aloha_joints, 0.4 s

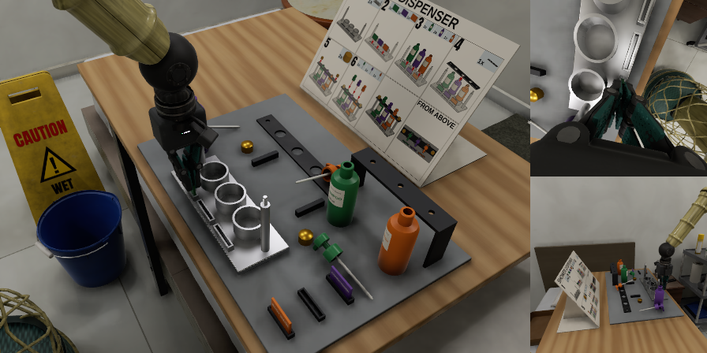R joints 151 -11 13 115 6 -34 -92, 646 -45 64, 1 0 -100, -97 -23 -1, 3. Torso joints 515. Camera 592 -685 653, 22 69 -69, 95 -30 0
[2.633, -0.200, 0.223, 1.999, 0.105, -0.598, -1.601, 0.03, 0.515]

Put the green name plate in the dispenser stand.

[2.630, -0.205, 0.221, 1.995, 0.103, -0.605, -1.599, 0.16, 0.515]
